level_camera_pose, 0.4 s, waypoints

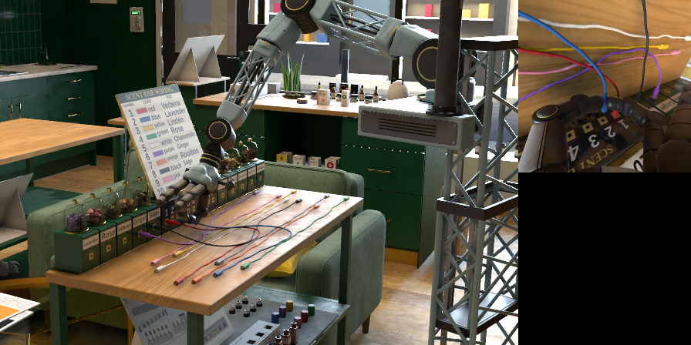R -199 650 2219, -33 85 -41, -36 -51 -78, 3, tips 0 -14 158, 30 125 157, 0 12 161, -30 124 157. Base. Camera 1569, 0 22 98, 100 -2 0
R450662805467585459464449422003t500500500i500500500m500500500r500500500 B500500500

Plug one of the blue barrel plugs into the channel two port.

R449662806469585458464449422000t500507496m500487492r500501499
